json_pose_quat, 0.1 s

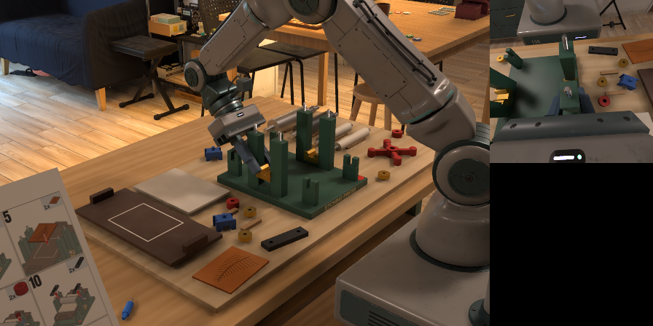R 449 79 79, -68 0 -73, 0 100 0, 27. Base. Camera -299 935 615, 62 -67 -42, -74 -67 -2
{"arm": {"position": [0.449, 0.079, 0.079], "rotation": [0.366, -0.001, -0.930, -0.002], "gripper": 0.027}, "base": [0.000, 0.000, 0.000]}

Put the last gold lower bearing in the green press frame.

{"arm": {"position": [0.450, 0.080, 0.069], "rotation": [0.364, -0.002, -0.931, -0.002], "gripper": 0.000}}
